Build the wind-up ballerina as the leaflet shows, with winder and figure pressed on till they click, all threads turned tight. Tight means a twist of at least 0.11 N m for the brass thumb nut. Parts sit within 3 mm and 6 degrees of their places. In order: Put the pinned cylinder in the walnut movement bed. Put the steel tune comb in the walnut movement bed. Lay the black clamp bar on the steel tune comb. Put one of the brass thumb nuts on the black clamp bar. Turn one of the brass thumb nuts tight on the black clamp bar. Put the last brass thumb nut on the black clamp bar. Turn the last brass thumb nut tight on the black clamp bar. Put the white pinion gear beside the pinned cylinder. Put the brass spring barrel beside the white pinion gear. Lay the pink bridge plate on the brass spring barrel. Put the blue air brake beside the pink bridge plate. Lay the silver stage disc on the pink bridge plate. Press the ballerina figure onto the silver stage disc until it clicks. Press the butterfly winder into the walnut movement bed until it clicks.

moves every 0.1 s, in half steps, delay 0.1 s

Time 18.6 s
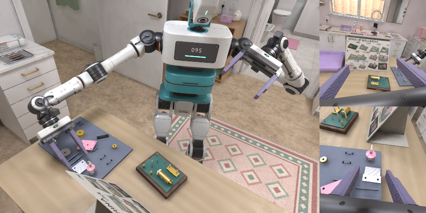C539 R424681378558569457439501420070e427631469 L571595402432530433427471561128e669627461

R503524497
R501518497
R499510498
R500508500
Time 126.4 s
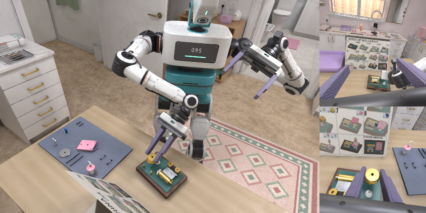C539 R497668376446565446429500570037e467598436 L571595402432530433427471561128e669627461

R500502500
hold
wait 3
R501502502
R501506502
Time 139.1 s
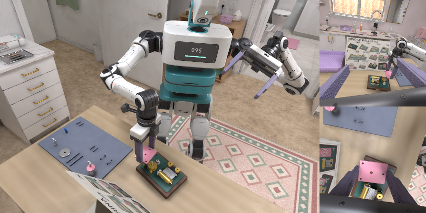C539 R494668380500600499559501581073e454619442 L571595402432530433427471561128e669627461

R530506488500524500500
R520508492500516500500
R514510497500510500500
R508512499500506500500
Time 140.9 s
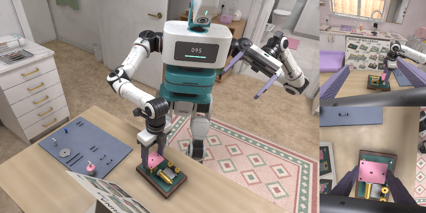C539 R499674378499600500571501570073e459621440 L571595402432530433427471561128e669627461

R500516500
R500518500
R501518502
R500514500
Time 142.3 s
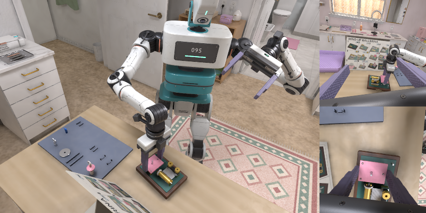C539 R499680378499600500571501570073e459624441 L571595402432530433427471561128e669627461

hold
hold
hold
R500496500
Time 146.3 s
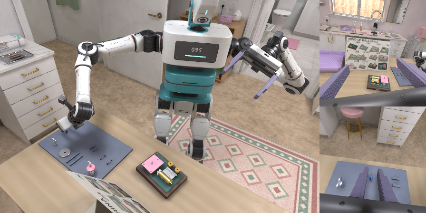C539 R392680427442571540557500582025e421605470 L571595402432530433427471561128e669627461

R500508500
R500504500
hold
hold
R500500500498500501494
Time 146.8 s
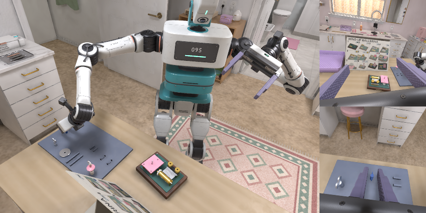C539 R392681427442571540557500582025e421606470 L571595402432530433427471561128e669627461

hold
hold
hold
hold
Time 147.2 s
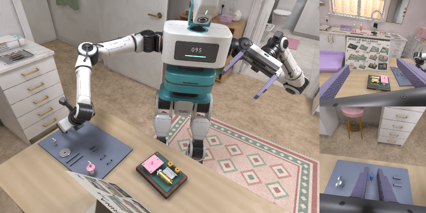C539 R392681427442572539557501582019e421606470 L571595402432530433427471561128e669627461

R500500500500500500494
hold
R500500500502500499496
hold
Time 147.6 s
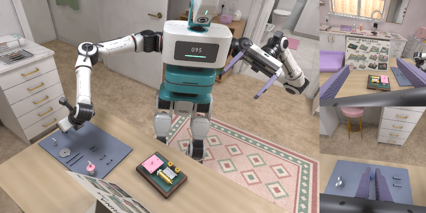C539 R392681427442571540557501582008e421606470 L571595402432530433427471561128e669627461

R500500500500500500497
hold
hold
R502492499e499488498
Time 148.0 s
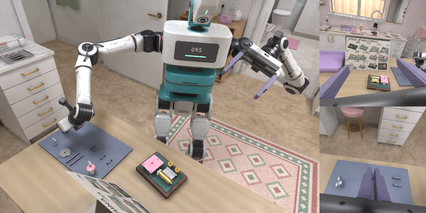C539 R392681427442571540557501582007e421606470 L571595402432530433427471561128e669627461

R502476499
R511458496500492500500
R526444490500480500500
R541450484500472500500
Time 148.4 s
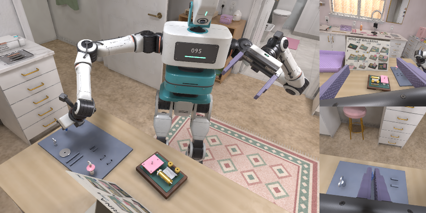C539 R394673426440572535551501586007e420601472 L571595402432530433427471561128e669627461

R550468480500466500500
R553484481502464499500
R553492481502464499500
R552494479500464500500
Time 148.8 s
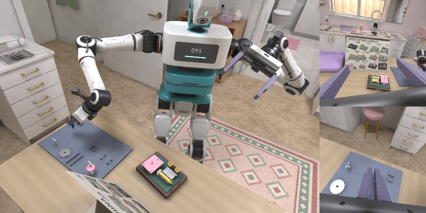C539 R406668422433572518526500596007e419599474 L571595402432530433427471561128e669627461

R552496479500464500500
R552496479500464500500
R552496479502464499500
R552494479502464499500
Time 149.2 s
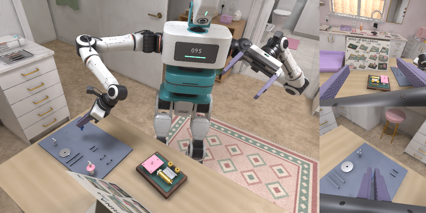C539 R416667418430571501502501600007e419599474 L571595402432530433427471561128e669627461

R554494479500462500500e500490500
R554496479500462500500e501490497
R552496479500464500500e501492497
R552498479499464498500
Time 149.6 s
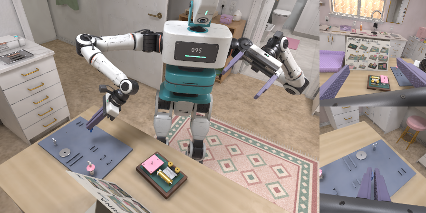C539 R427666413432571482474500597007e419597474 L571595402432530433427471561128e669627461

R552496479500464500500
R552496479500464500500
R552496479502462499500
R552498479501462497500
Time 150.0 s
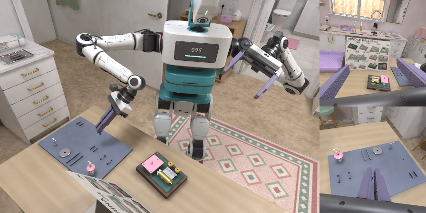C539 R440665409441571462445500584007e419596473 L571595402432530433427471561128e669627461

R552498479499464498500
R552498479500464500500
R555498481500462500500e501492502
R553498481500462500500
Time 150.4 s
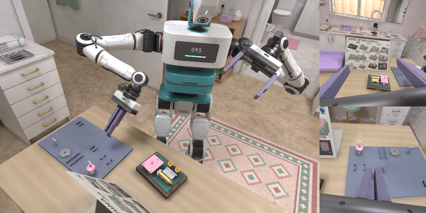C539 R452664404454572447424500565007e419596474 L571595402432530433427471561128e669627461

R552498479500462500500
R552500479499464498500
R552500479499464498500
R552500479500462500500
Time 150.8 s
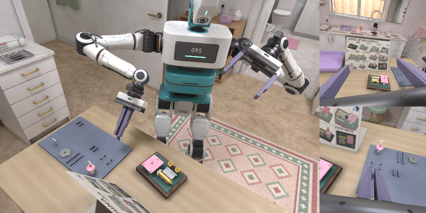C539 R462664400468571438411500545007e419596475 L571595402432530433427471561128e669627461

R552500479500462500500
R552502479500462500500e501492502
R552502479500462500500e501494502
R555500481499462498500e498498505
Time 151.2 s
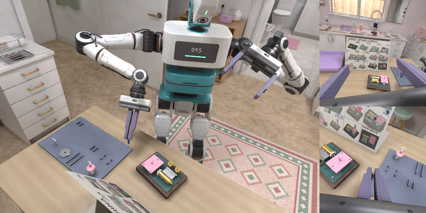C539 R474664396487571431402499518007e418595475 L571595402432530433427471561128e669627461

R553502481501464497500
R552502479500464500500
R554502479500462500500
R552502479500462500500
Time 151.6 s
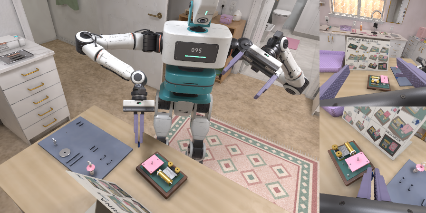C539 R487665391509572431401500487007e419595474 L571595402432530433427471561128e669627461

R552502479499462498500e508488488
R553502481499462498500
R552502479500464500500
R553504481500464500500
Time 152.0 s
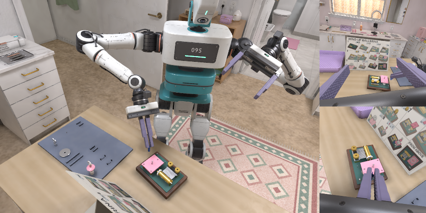C539 R498665387528572436408500460007e421592471 L571595402432530433427471561128e669627461

R553504481500462500500
R550502480500464500500e522488470
R547504482500466500500e524492469
R540508486500472500500
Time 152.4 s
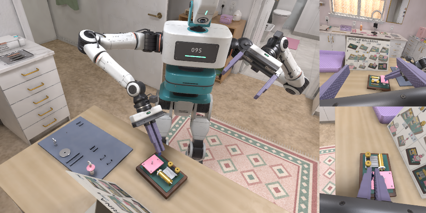C539 R509666382544572446423500437007e426590464 L571595402432530433427471561128e669627461

R528514489500480500500
R517516493500488500500
R507518497500494500500
R502516499
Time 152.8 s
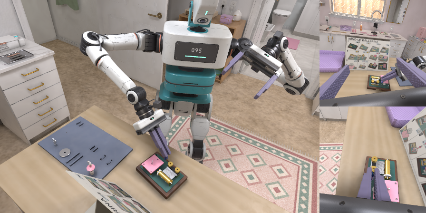C539 R514669381549572451430500429007e429590460 L571595402432530433427471561128e669627461

R500512500
R500506500
hold
hold
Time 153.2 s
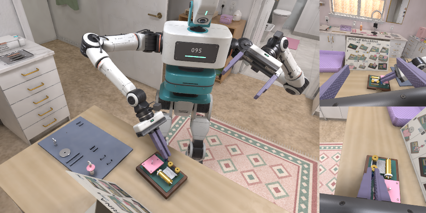C539 R514671381550572451430500429007e430591460 L571595402432530433427471561128e669627461

R501502502500498500500
R501504502
R498508501
R500508500
R500508500
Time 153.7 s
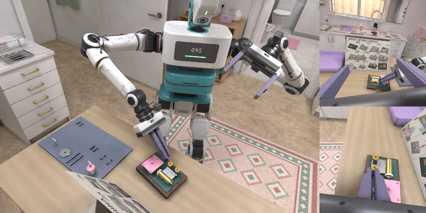C539 R514672381550572451430500428007e430592459 L571595402432530433427471561128e669627461

R500510500
R500512500
R500514500
R500512500
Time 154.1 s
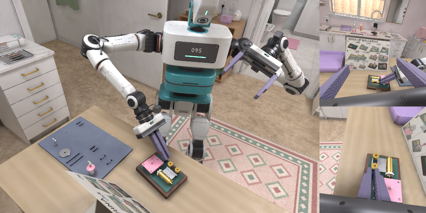C539 R514674381550572452430500428007e430593459 L571595402432530433427471561128e669627461

R500508500
R500506500
hold
hold
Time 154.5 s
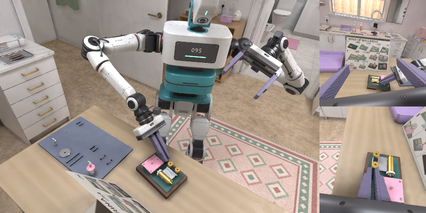C539 R514676381550572451430500428007e430594458 L571595402432530433427471561128e669627461

hold
R500500500500500500507
hold
hold
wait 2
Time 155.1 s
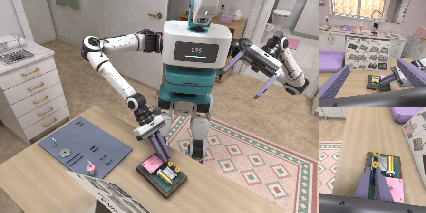C539 R514676381550572451430500428014e430594458 L571595402432530433427471561128e669627461

hold
R497492499
R496476500500502500500
R480466504500510500506e485480521
R454468509498524501500
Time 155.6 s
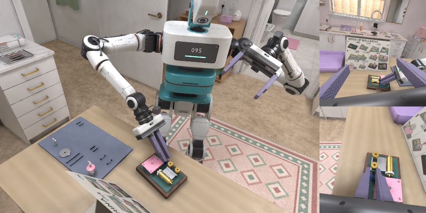C539 R513673381549572451429500429014e429592461 L571595402432530433427471561128e669627461

R433476509498534501512
R426486510498536501500
R426494508496538501510
R424496509496538500500e471520546
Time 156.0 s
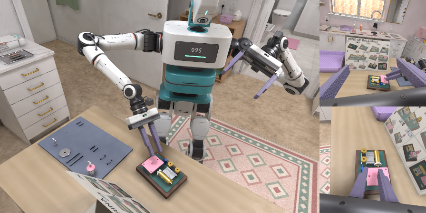C539 R501669383537571441416499446026e422594469 L571595402432530433427471561128e669627461

R425496510496538500507e476512542
R425496510496538501500
R425496510498538501505
R425498510498538501500
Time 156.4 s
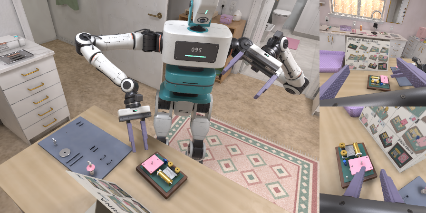C539 R482667385516569429403497475045e416599480 L571595402432530433427471561128e669627461

R425498510496538501504
R425500510496538501500
R425500510498538501503
R425500510498538501500e497498510
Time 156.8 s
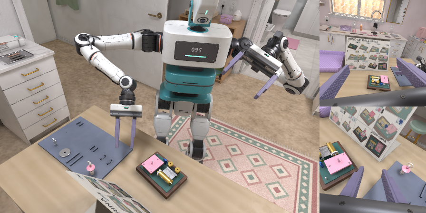C539 R467667387498568426400497500049e414601484 L571595402432530433427471561128e669627461

R425500510496538501500
R425500510496538501500
R425504510498538501504
R425504510498538501500
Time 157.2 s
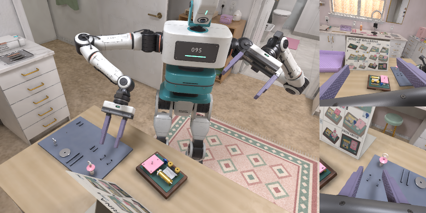C539 R449667390474566429405497532056e413602486 L571595402432530433427471561128e669627461

R425504510496540501500
R425504510496538501500
R425504510496538501500e503498492
R423506511498538501500e505498490
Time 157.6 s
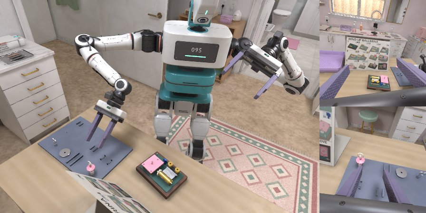C539 R432668392455564438418498558056e414602485 L571595402432530433427471561128e669627461

R425506510498538501500e506500487
R425506512498538501500e506502487
R427504512496536501500e509500486
R431506510496534501500
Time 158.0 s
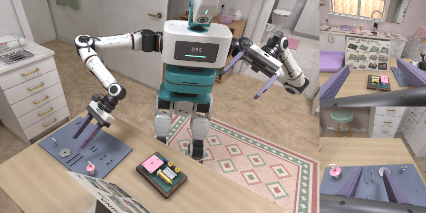C539 R416669394439563452438499579056e415602483 L571595402432530433427471561128e669627461

R443510508498530501500
R459518505498522501500
R475522503499512503500
R490520502
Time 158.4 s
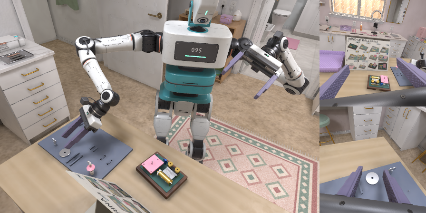C539 R404672396430562464455500589056e416604480 L571595402432530433427471561128e669627461

R498516501500500500500
R500512500
hold
hold
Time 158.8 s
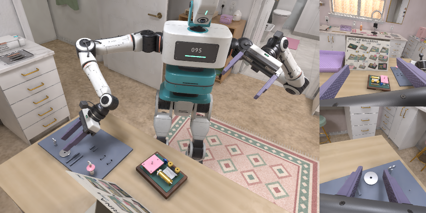C539 R404676396429561465455500589056e416605479 L571595402432530433427471561128e669627461

hold
R495516498
R489530494500502500500
R486536493
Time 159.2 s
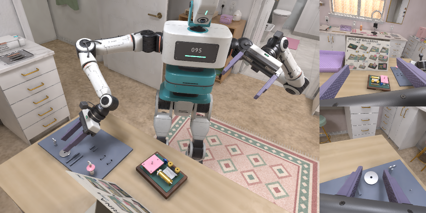C539 R403678396429561465456500590056e417606478 L571595402432530433427471561128e669627461

R489534494
R492528497
R497520499
R500514500
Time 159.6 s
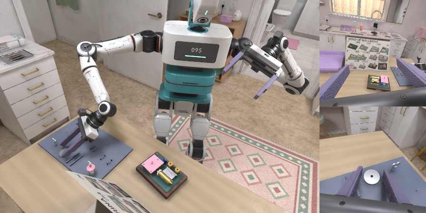C539 R401685394429561466456500590056e418608476 L571595402432530433427471561128e669627461

R500508500
hold
hold
hold
R500500500500500500494
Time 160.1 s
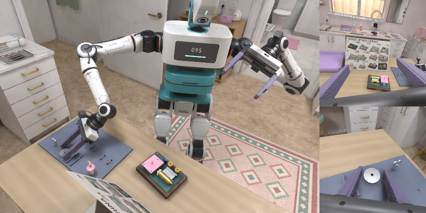C539 R401686394429561465456500590056e418608476 L571595402432530433427471561128e669627461

hold
hold
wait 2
R500500500500500500494
hold
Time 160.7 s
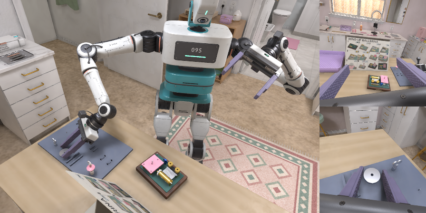C539 R401686394429561465456500590045e418608476 L571595402432530433427471561128e669627461

R500500500500500500494
hold
R500500500500500500494
R502492499
R504476499
R522458496500498500500e498480501
R554448489500494500500e503474490
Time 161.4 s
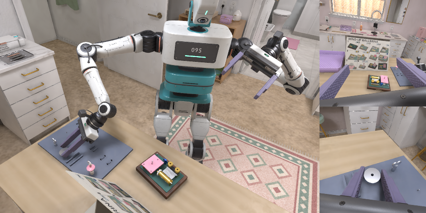C539 R402683394429561465456500590044e417606476 L571595402432530433427471561128e669627461

R582450485500492500500
R598458481502492499500
R601464479500492500500
R604468480500490500500
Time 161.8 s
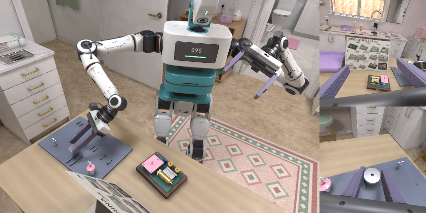C539 R420672391432562461450500587044e421603469 L571595402432530433427471561128e669627461

R606472480500488500500
R608476479500490500500e546490441
R608480479500490500500e553490438
R608484479500490500500e556494441
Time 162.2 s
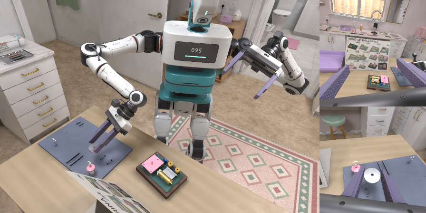C539 R443667386435562456444500583044e431602457 L571595402432530433427471561128e669627461

R610490478500488500500e560500444
R610496478500488500500e568506443
R610502478500488500500e576494447
R610504478500488500500e585486447
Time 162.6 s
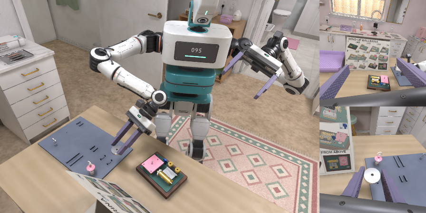C539 R467665382439562451437500578044e446601445 L571595402432530433427471561128e669627461

R606504480500490500500e582494457 Le500502500
R602506481499490498500e577502465
R584508484500490500500e563510475
R561504487500492500500
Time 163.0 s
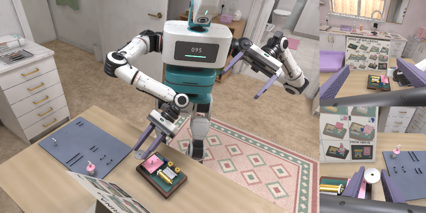C539 R490666378442561446431500573044e463601437 L571595402432530433427471561128e669627460

R538508492
R518514497
R506514500
R502510499500498500500
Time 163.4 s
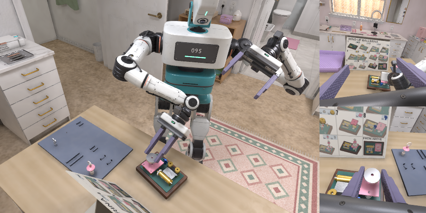C539 R497668376444561445430500571044e467604435 L571595402432530433427471561128e669627460

R500506500
hold
hold
hold
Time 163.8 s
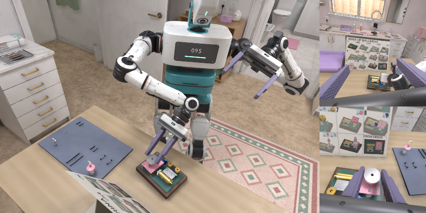C539 R497669376444561444429500570044e467604435 L571595402432530433427471561128e669627461

R502500499
R502502499
R502506499
R500508500
R500508500
